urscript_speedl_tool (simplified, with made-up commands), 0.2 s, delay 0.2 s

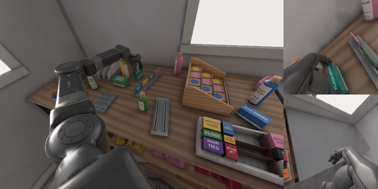R 571 214 -67, -1 100 0, 95 0 32, 56, tips 15 11 124, 24 82 125, 6 82 125, -10 40 66, -21 39 59. L -75 439 701, 0 100 -1, -49 0 -87, 82, tips 16 1 125, 24 -98 126, 6 -94 125, -10 -40 65, -21 -39 59. Base. Head 52 40. Camera 497, -7 70 71, 99 10 0

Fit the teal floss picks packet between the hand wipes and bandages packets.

right: speedl(in_tool([0.000, 0.000, 0.000, 0.00, 0.00, 0.00]), a=5)
right: rq_move(106)
right: set_thumb([0.000, 0.000, 0.000])
right: set_index([0.000, 0.000, 0.000])
right: set_middle([0.000, 0.000, 0.000])
right: set_ring([0.000, 0.000, 0.000])
right: set_little([0.000, 0.000, 0.000])
left: speedl(in_tool([0.002, 0.003, -0.055, 0.00, 0.00, 0.00]), a=5)
left: rq_move(85)
left: set_thumb([0.000, 0.000, 0.000])
left: set_index([0.000, 0.006, -0.002])
left: set_middle([0.000, 0.009, -0.001])
left: set_ring([0.000, -0.001, -0.013])
left: set_little([0.004, -0.005, -0.007])
set_base([0.000, 0.000, 0.00])
set_head([0.00, 0.00])
